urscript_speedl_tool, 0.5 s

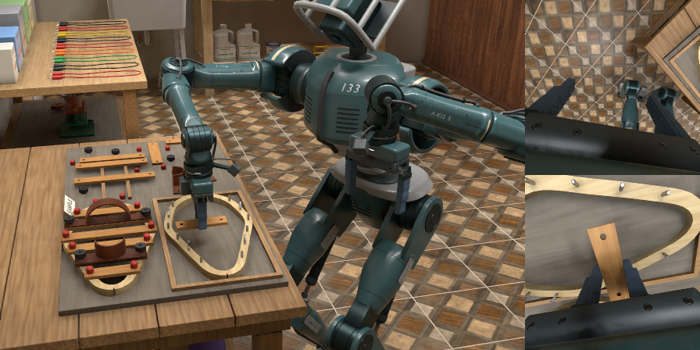R -144 763 1446, 1 100 0, 24 0 -97, 33. L 222 581 1200, 0 100 0, -69 0 72, 110. Base. Camera 855, 0 41 91, 100 0 0

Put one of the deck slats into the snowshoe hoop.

speedl(in_tool([0.062, 0.174, 0.037, 0.00, 0.01, 0.02]), a=5) # right
rq_move(254) # right
speedl(in_tool([0.000, 0.000, 0.000, 0.00, 0.00, 0.00]), a=5) # left
rq_move(0) # left
set_base([0.000, 0.000, 0.000])
